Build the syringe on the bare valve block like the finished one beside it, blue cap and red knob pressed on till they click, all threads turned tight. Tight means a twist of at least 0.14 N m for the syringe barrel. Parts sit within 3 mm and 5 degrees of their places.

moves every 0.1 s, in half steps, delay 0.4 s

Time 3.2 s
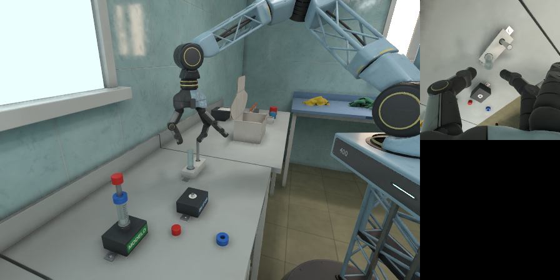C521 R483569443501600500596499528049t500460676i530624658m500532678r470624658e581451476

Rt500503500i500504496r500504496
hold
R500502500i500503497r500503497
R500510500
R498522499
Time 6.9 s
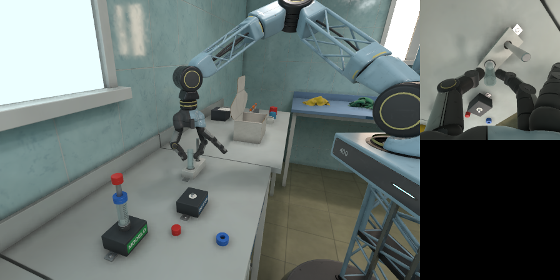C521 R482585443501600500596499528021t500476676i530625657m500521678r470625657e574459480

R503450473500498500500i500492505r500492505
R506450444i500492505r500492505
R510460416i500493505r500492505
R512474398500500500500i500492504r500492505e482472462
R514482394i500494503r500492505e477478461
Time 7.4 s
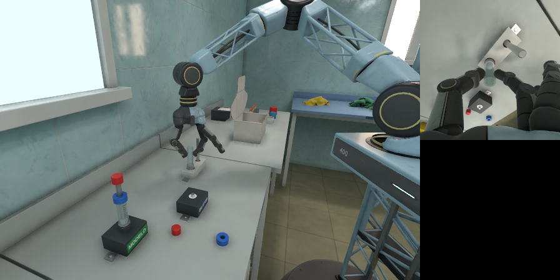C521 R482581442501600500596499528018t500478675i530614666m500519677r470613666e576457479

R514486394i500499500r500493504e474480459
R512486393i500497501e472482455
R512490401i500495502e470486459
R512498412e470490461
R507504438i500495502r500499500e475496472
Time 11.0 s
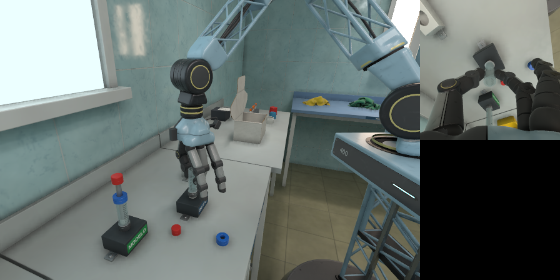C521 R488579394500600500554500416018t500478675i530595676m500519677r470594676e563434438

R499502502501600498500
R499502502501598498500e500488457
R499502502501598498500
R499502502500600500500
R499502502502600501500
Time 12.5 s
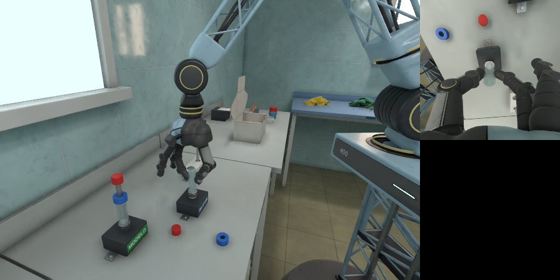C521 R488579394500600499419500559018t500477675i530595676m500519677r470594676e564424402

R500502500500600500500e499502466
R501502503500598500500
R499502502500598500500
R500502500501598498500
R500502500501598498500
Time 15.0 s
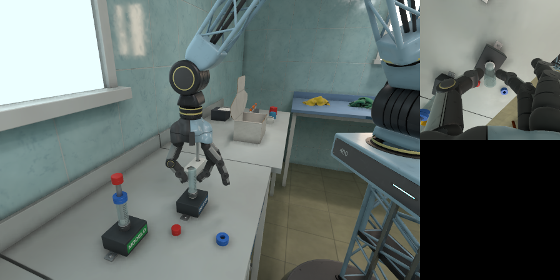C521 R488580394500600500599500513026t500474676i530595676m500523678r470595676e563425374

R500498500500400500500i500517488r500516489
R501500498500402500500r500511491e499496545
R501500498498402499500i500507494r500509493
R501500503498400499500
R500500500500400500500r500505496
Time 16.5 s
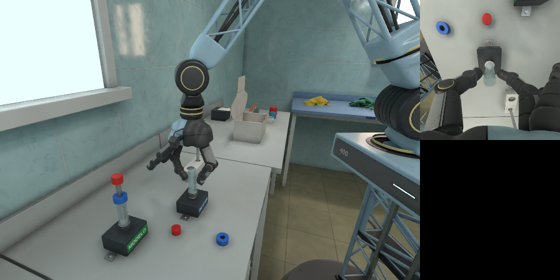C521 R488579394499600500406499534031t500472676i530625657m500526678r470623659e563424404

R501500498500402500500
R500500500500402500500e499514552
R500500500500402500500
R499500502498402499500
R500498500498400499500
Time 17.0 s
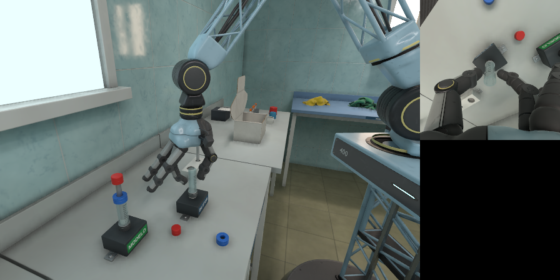C521 R488579394500600500416500445031t500472676i530625657m500526678r470623659e563426415

R500500500499400502500
R500500500499402502500
R500500500500402500500
R500500500500402500500
R501500498500404500500e494530556
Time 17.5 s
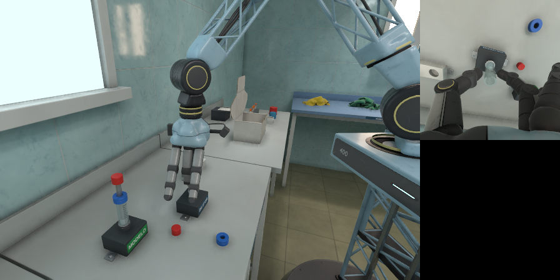C521 R488579394500600500494500400031t500472676i530625657m500526678r470623659e563430428

R500500500500406500500
R500500500500406500500
R500500500500404500500
R500500500499406502500
R498500499499410502500
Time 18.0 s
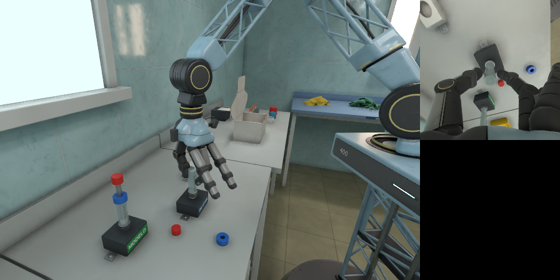C521 R488579394500600500576500435031t500472676i530625657m500526678r470623659e562436442

R500500500500430500500e496534538
R501500498500456500500
R500500500500480500500
R500500500500494500500
hold
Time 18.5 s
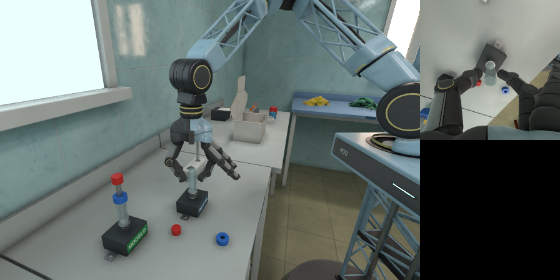C521 R488579394499600500599501515031t500472676i530625657m500526678r470623659e561445455

hold
Rt500501500r500502498
Rt500505500m500496500
hold
hold
Rt500505500m500496500
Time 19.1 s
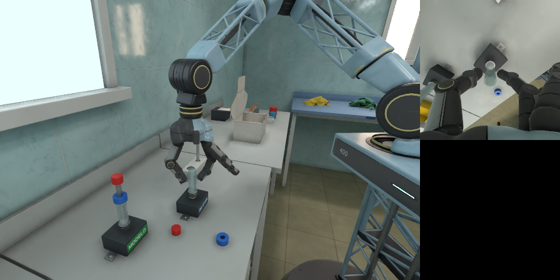C521 R488579394500600500596500528031t500472676i530625657m500526678r470623659e561449458

Rt500505500m500496500
Rt500501500m500501500
Rt500503499i500499501m500494498r500502498
Rt500508497i500495504m500486495r500498502
Rt500513495i500492506m500479492r500494505
Ri500492506m500481493r500492507
R501500498500512500500t500513495i500492506m500481493r500491506
R501500498500528500500i500492506r500493505
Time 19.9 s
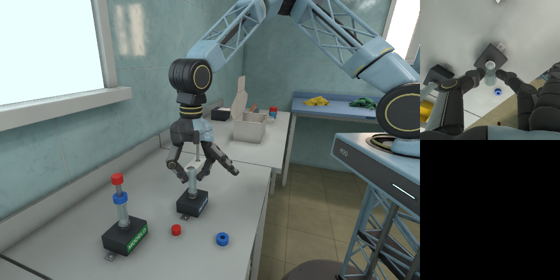C521 R488579394500600500596500528021t500478676i530624657m500522678r470622660e561448458

R500500500500552500500i500492505r500493504
R500500500500576500500i500492505r500492505
R501500498500592500500i500492505
R501500498500594500500i500492505r500493504e503466454
R500500500501596498500i500492505
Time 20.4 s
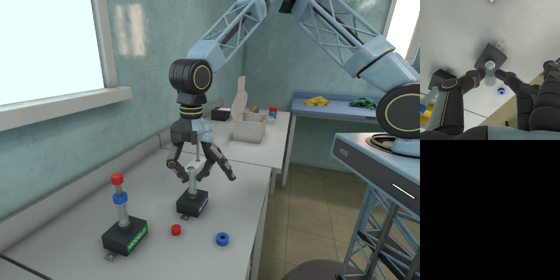C521 R488579394500600500599500514018t500479675i530612667m500520677r470611668e561447457

R500500500499598497500i500492504r500496502
R498500499500598500500
R500500500500598500500r500497501
R498500499500600500500i500497501r500497501
R498500499500600500500e503478452
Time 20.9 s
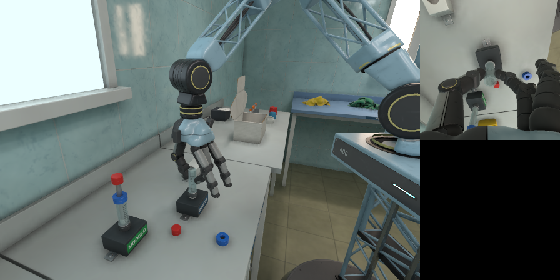C521 R488579394500600500575500434018t500479675i530600674m500520677r470601674e562438445

R500500500501598498500r500497501
R498500499501598498500
R497500501500598500500
R499500502502598501500
R499500502501600498500
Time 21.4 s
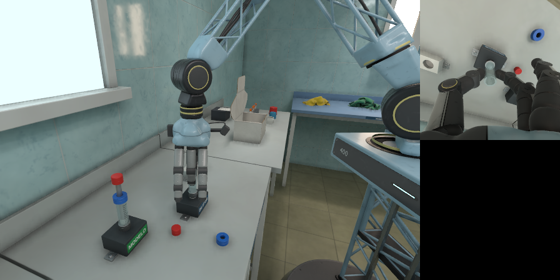C521 R488579394500600500493500400018t500479675i530594676m500520677r470597675e563431431

R497502501501600498500e500490460
R499500502500598500500
R499500502502598501500
R499502502501598498500
R499500502500600500500
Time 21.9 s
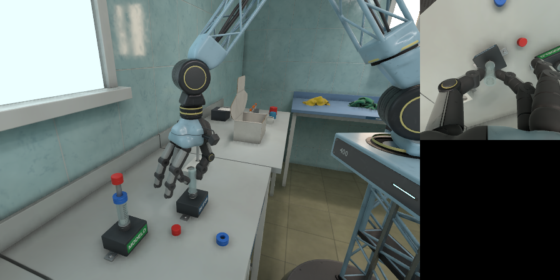C521 R488579393500600500416500446018t500478675i530594676m500520677r470595676e563426417

R499500502500600500500
R499500502503598499500e498496463
R499502502501598498500
R501502503500600500500
R501500503500600500500
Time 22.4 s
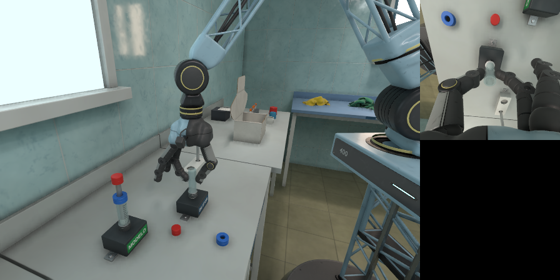C521 R488579393500600499406500535018t500478676i530594676m500520677r470595676e564424406

R501502503501598498500
R501502503501598498500
R501500503502598501500
R501500503502598501500
R501502503500598500500e499504466
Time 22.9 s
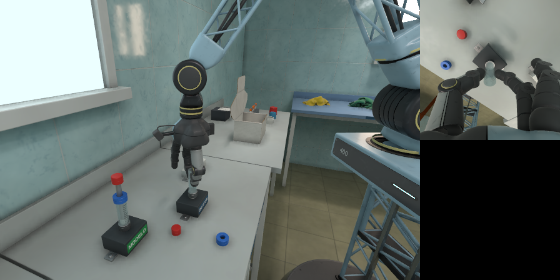C521 R488579393500600499472500596018t500478676i530594676m500519677r470595676e563423396

R501502503501600498500
R502500501501600498500
R500500500500596500500
R499500502500590500500
R499500502500568500500
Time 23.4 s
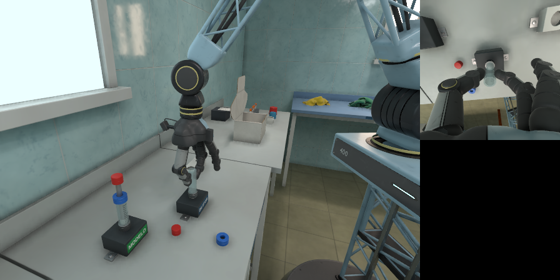C521 R488580394500600500559501581018t500478676i530594676m500519677r470595676e563424385

R499500502502544501500e500502486
R499500502502522501500
hold
hold
hold
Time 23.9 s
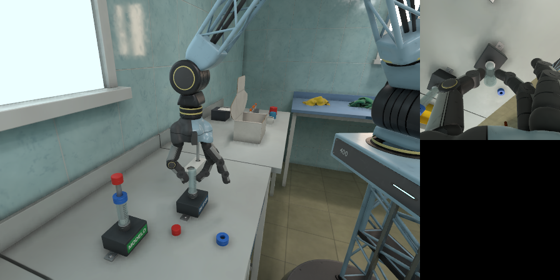C521 R488580394500600499599500516018t500479675i530594676m500520678r470595676e563425375

R500500500500500500500t500507497m500489496
Rt500501500m500499500
R499500502500502500500t500499500m500501500
hold
R502502501500502500500t500499500
Rt500499500m500500499
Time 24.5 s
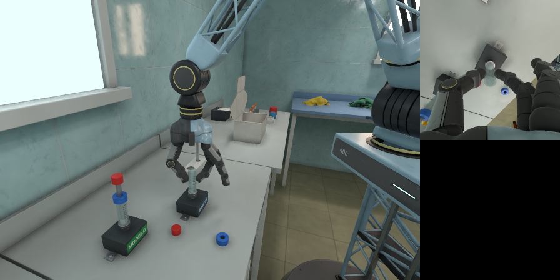C521 R488580393500600500600500509019t500478675i530594676m500521678r470595676e563425374

R500500500500488500500t500495500m500504500
R500500500500470500500t500495500
R500500500500444500500i500502499r500502499
R500500500500420500500i500515492r500515492
R500500500500406500500i500517491r500517491
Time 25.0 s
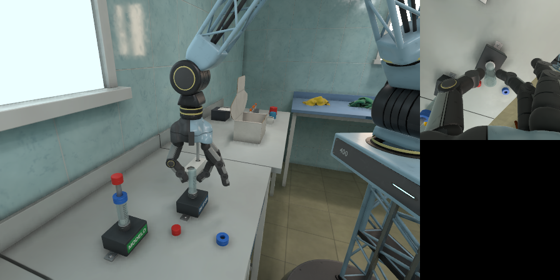C521 R488580394500600500600500508022t500477676i530594676m500522678r470595676e563425374

R500500500500402500500t500499500i500517490r500517490
R501498498498402499500i500515489r500515489
R501498498498400499500i500513490r500513490
R500500500500400500500i500510492r500510492
R500500500500402500500e501498546
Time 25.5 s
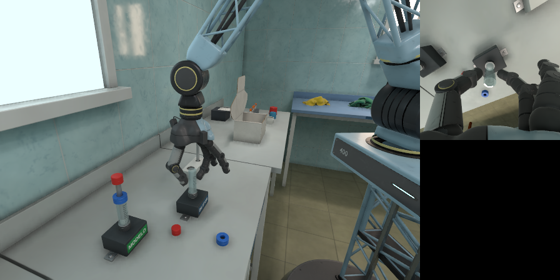C521 R488580394499600500574500567031t500472676i530608669m500526678r470608669e563424380

R500500500500402500500i500503497r500503498
R501500503498402499500
R501500498498400499500i500502499
R500500500500400500500i500501500
R502500501500402500500
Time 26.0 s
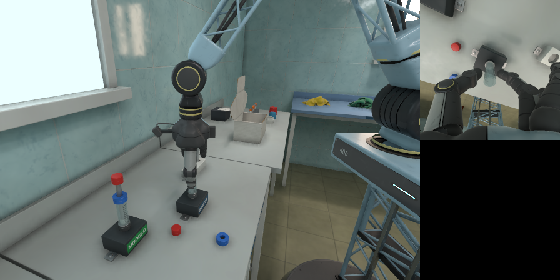C521 R488580393500600501490499600031t500471676i530623658m500526678r470623658e563423391

R502500501498402499500i500499501
R500500500498402499500
R500500500497402501500
R500500500499400502500e501508550
R500500500500400500500
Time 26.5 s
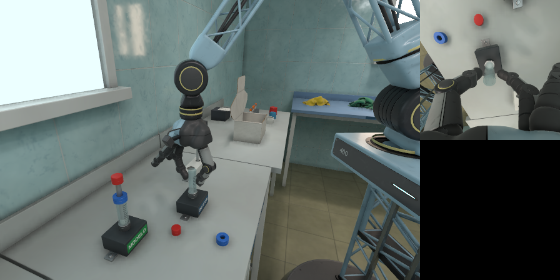C521 R488580394500600501414500551031t500471676i530625657m500526678r470625657e563424401

R500500500500402500500
R500500500498402499500
R500500500500402500500
R500500500500400500500
R500500500500400500500
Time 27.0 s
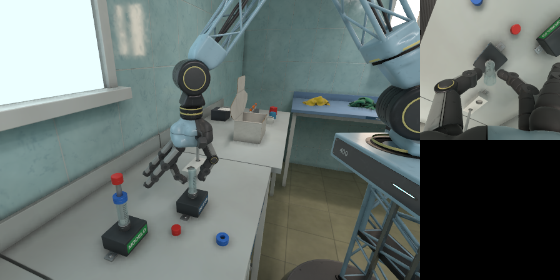C521 R488580394500600500408500461031t500471676i530625657m500526678r470625657e563426413

R500500500498402499500e499520557
R500500500498402499500
R499500502499402502500
R500500500499402502500
R502500501500402500500
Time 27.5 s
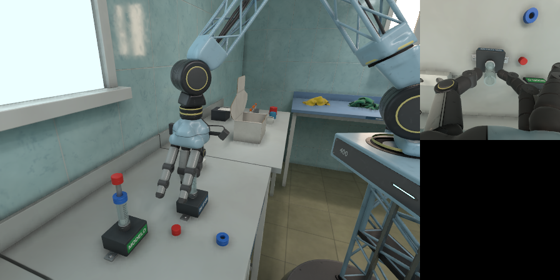C521 R488580394500600501476501403031t500471676i530625657m500526678r470625657e563429425

R500500500500404500500e494530556
R499500497500404500500
R500500500500404500500
R500502500500406500500
R500500500499408502500
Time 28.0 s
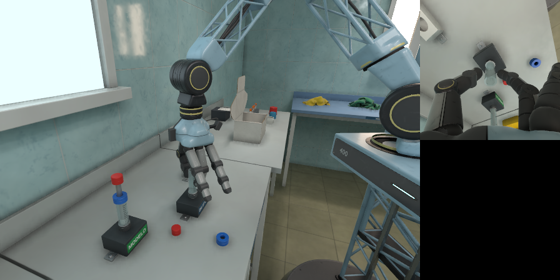C521 R488580394500600500563500422031t500471676i530625657m500526678r470625657e562435439

R501500498499410502500e497540548
R500500500500430500500
R500500500500456500500
R501500498500480500500
R501500498500494500500
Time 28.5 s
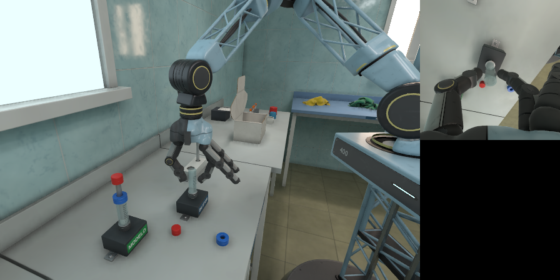C521 R488580394500600500600500499031t500471676i530625657m500526678r470625657e561444453

R500500500
hold
Rt500501500m500499500
Rt500505500m500496500
hold
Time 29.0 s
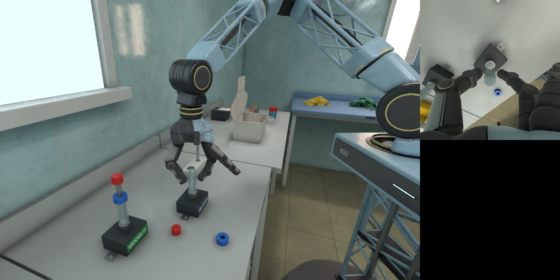C521 R488580394500600500596500529031t500471676i530625657m500526678r470625657e561449458

Rt500505500m500496500
Rt500505500m500495500
Rt500505500
Rt500502499m500497499
Rt500509497i500497502m500486495r500497502
Rt500515493i500494506m500476489r500493506
Rt500518492i500493506m500472487r500493506
Ri500492506r500492506
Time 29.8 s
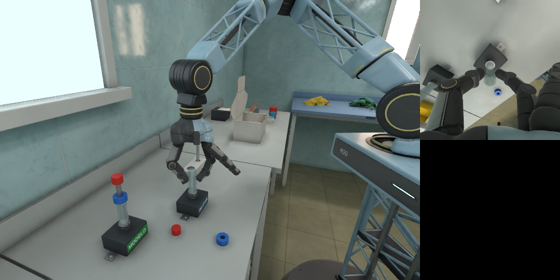C521 R488580394500600500596500528021t500477676i530625657m500521678r470625657e561449458

R500498500500512500500t500518493i500492506m500472488r500492506
R500498500500526500500i500492506r500492506
R500498500500552500500i500492505r500492505
R500498500500576500500i500492505r500492505
R500498500500590500500i500492505r500492505
R500500500500592500500i500492505r500492505e502468456
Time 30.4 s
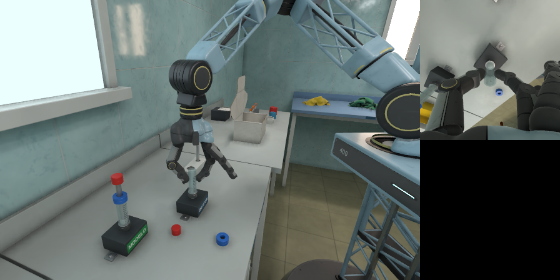C521 R488580394500600500598500522017t500479675i530614666m500520677r470614666e561448458

R500500500500594500500i500492504r500493504
R500498500500596500500
R500500500501598498500
R500500500501598498500i500497501r500498500
R500500500500598500500
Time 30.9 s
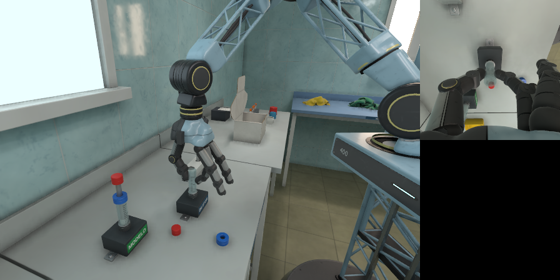C521 R488580394500600500587500451017t500479675i530602673m500520677r470602673e562440448

R500500500500598500500i500497501r500498501e505480456
R500500500500596500500r500497501
R498500499500596500500
R500500500501598498500
R499500502501598498500
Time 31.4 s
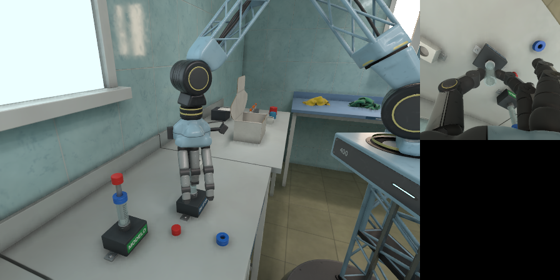C521 R488580394500600500514500401017t500479675i530596676m500520677r470597675e562432433

R499500502500600500500
R499500502502602501500e500488457
R499500502503602499500
R499500502501602498500
R499500502500602500500
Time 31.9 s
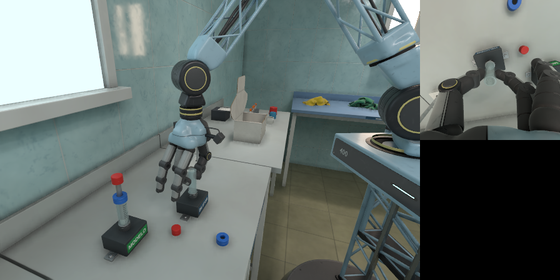C521 R488580394500600500430500429017t500479675i530594676m500520677r470594676e563428421

R499500502500602500500
R499500502500600500500
R499500502500598500500
R499500502501598498500
R499500502501598498500e500498464
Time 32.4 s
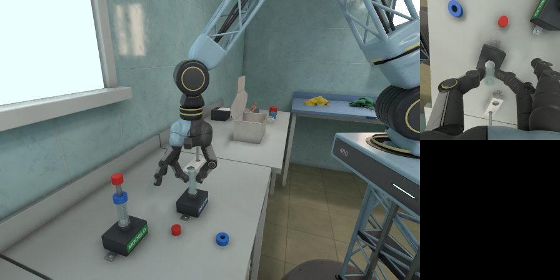C521 R488580393500600500401500516017t500479675i530594676m500519677r470594676e563425409

R501500503503598499500
R501500503502598501500
R499502502500598500500
R501500503500598500500
R499500502501598498500
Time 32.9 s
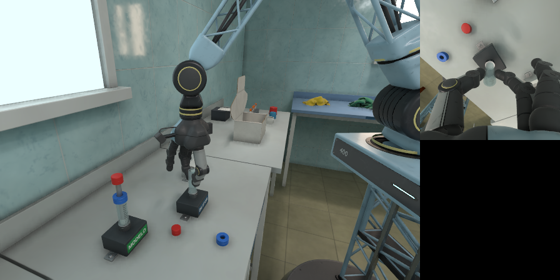C521 R488580394500600500454500589017t500478676i530594676m500519677r470594676e563424398

R499500502501588498500e497502467
R499500502502572501500
R499500502502562501500
R499500502500558500500
R499502502500558500500
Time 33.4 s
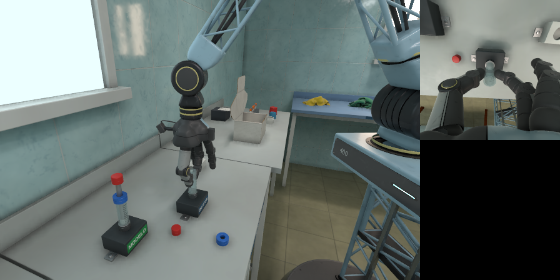C521 R488580393500600500542500591017t500478676i530594676m500519677r470594676e563424387

R499500502500558500500
R499500502501558498500
R500502500501556498500
R502502497500548500500e500502486
R502500497500538500500
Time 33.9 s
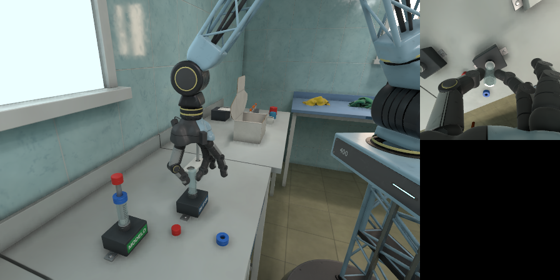C521 R488580394499600500585501553017t500478676i530594676m500519678r470594676e563424380

R501500498500524500500
hold
hold
hold
hold
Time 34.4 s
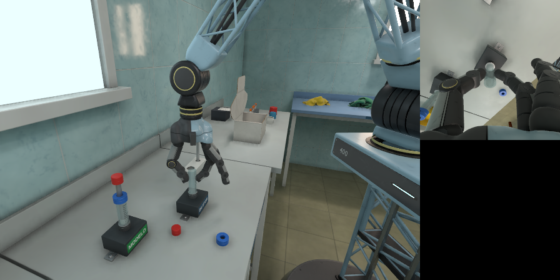C521 R488580395500600500599500512016t500479675i530594676m500519678r470594676e563425375

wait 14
R502502494500500500500t500510496m500484494
R502502494500502500500t500501500m500498500
R502500494498502499500t500499500m500501500
R502502494498502499500
R501502496500502500500t500499499m500500499
hold
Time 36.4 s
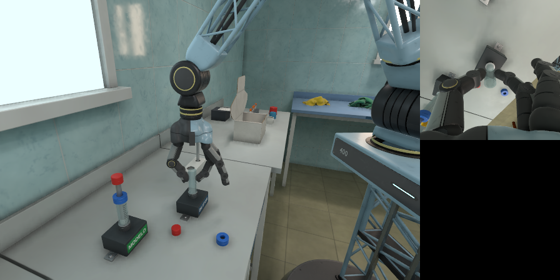C521 R488580394499600501600500510016t500479675i530594676m500519678r470594676e563425374

R501502498500492500500t500496500m500503500
R502502501498478499500t500493500i500514493m500504499r500514493
R502500501498458499500i500517491m500505500r500517491
R500500500500440500500t500496500i500521488m500503500r500521488
R500500500500422500500i500518488r500518488
